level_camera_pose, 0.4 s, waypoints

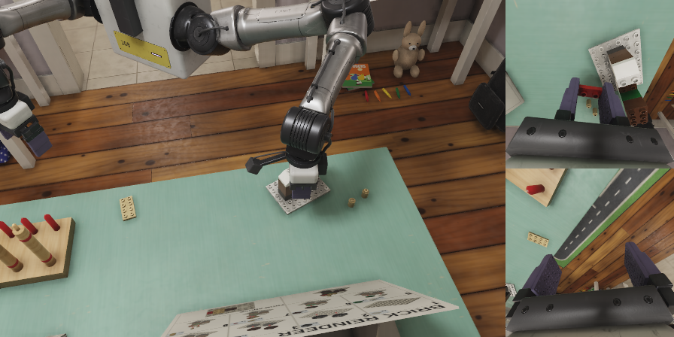R -522 610 589, 0 100 0, -85 0 52, 94. L 70 699 506, 0 100 0, 3 0 100, 31. Base. Camera 805, -4 78 62, 100 5 0
R370653397500600500415500552094 L518675376500600500503500600031 B500500500

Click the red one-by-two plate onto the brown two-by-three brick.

L525666389500600501473499596000
